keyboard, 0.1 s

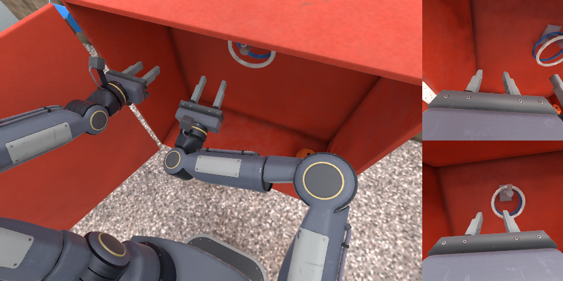R -49 480 405, 36 -18 91, 93 0 -37, 46. L -229 470 465, 39 31 87, 91 -1 -41, 46. Camera 1604, -10 89 44, 99 11 0

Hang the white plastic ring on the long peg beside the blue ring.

R> a3 r3 s10 k3 j1
